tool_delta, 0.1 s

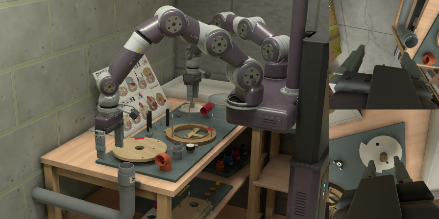R 137 807 2437, 0 100 1, 49 0 87, 48. L -177 696 1565, 0 100 0, 47 0 88, 94. Base. Camera 876, 0 34 94, 100 0 0

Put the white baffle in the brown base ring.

R500499519500500501500 L500500500500500500500 B500500500
